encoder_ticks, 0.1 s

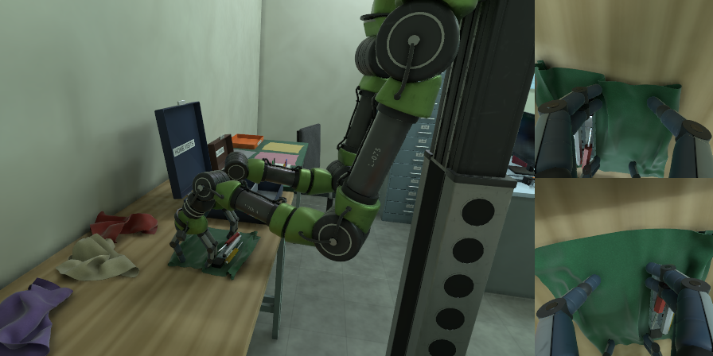R joints -17 5 97 -11 -68 -158, 526 -97 840, -8 4 -100, -99 6 8, 62, tips 0 -41 145, 12 38 147, -12 37 147. L joints -19 8 94 -9 -67 -162, 539 72 840, -8 -3 -100, 100 -4 -8, 62, tips 0 41 145, 12 -38 147, -12 -38 147. Torso joints 663. Base. Camera 219 847 1356, 15 -94 -31, -98 -18 5
1855,2099,3156,1922,1274,255,62,0,-41,145,12,38,147,-12,37,147,1833,2134,3113,1949,1288,207,62,0,41,145,12,-38,147,-12,-38,147,663,0,0,2048

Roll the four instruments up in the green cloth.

1855,2096,3157,1919,1280,256,83,0,-57,144,12,43,147,-12,43,146,1833,2131,3112,1952,1292,202,91,0,63,142,12,-45,147,-12,-45,147,663,0,0,2048
